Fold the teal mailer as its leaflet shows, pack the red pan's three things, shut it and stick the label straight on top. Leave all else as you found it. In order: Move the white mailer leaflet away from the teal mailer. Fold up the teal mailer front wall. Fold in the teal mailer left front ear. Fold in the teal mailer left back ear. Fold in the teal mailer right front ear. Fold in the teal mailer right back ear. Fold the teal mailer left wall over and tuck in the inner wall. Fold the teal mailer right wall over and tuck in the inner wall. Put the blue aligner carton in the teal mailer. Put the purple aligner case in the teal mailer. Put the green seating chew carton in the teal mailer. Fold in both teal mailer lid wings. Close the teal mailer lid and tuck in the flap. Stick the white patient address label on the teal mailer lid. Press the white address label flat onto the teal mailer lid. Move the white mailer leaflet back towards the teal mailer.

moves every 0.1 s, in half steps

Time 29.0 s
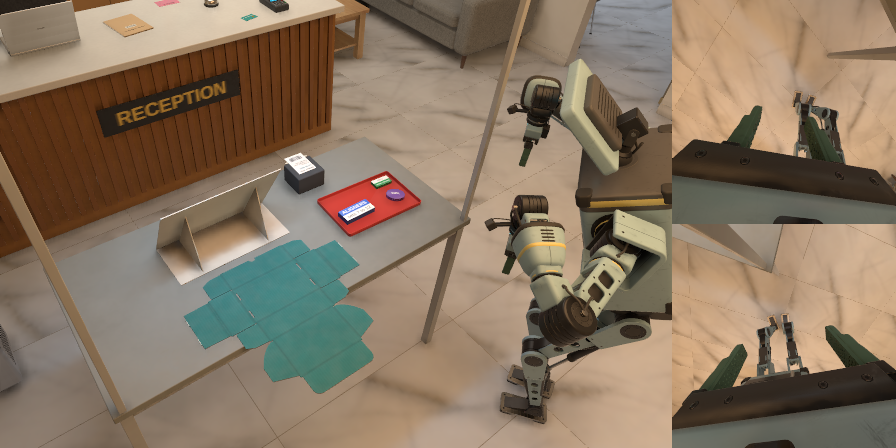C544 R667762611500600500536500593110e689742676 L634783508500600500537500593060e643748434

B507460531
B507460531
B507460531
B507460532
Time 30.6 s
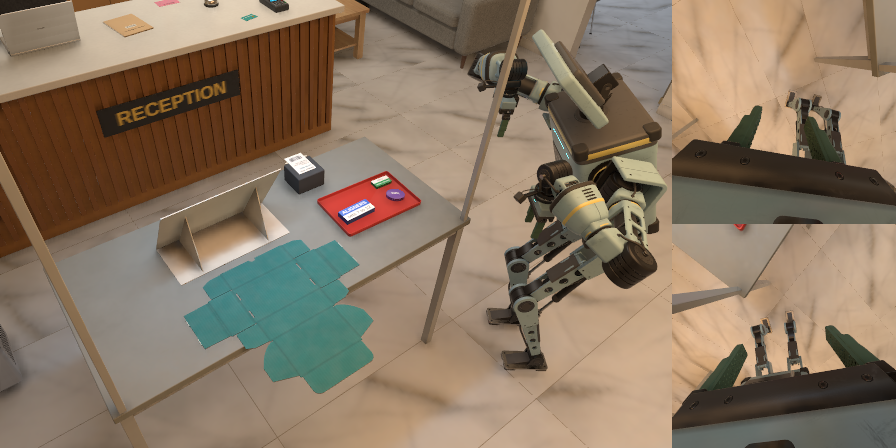C544 R652762653500600500498500600110e648742722 L661783545500600500499500600060e697748480

B507459532
B507460532
B507460532
B507460531
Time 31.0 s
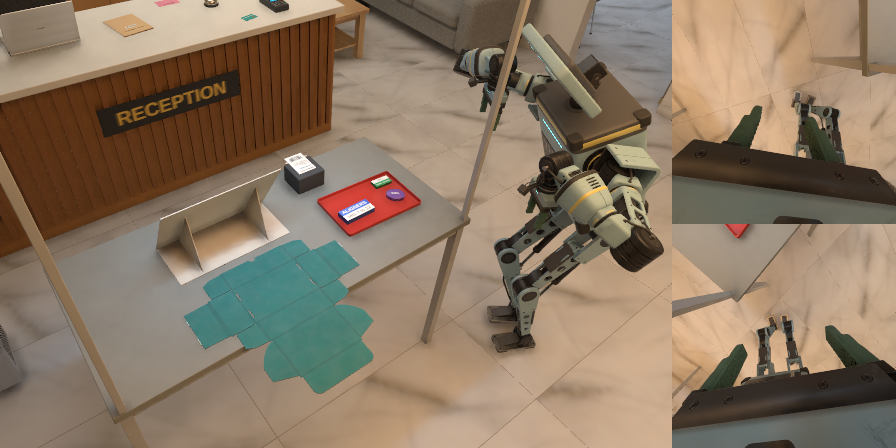C544 R645762662500600500488500599110e635742730 L665783556500600500489500599060e708748494

B507461531
B507462530
B507462530
B507462530
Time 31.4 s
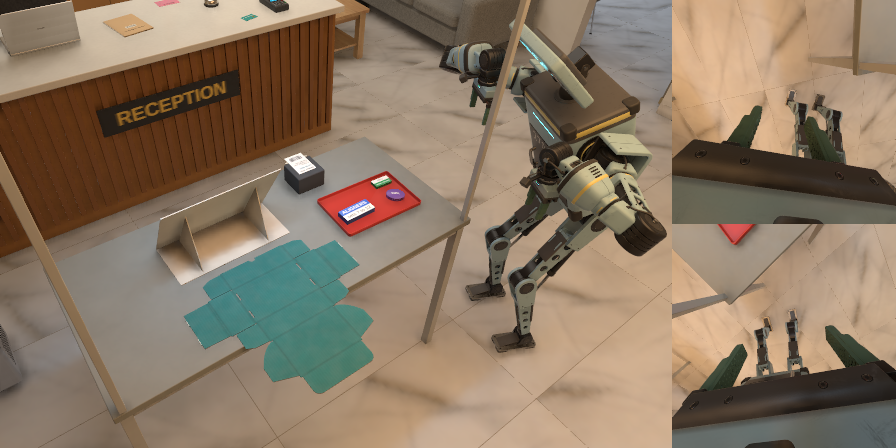C544 R639762670500600500479500598110e622742737 L668783566500600500480500598060e716748509

B507462529
B506463528
B506464528
B506465528
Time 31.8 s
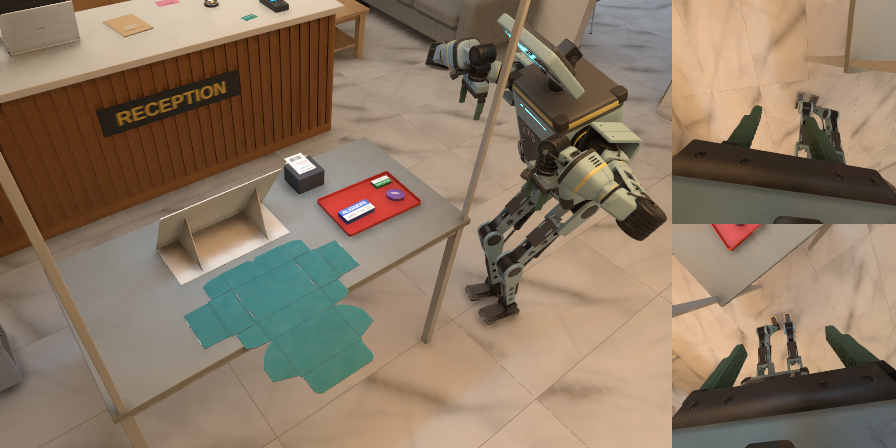C544 R631762678500600500471500596110e609742743 L669783577500600500471500596060e723748524

B506466527
B506466526
B506467526
B505468526
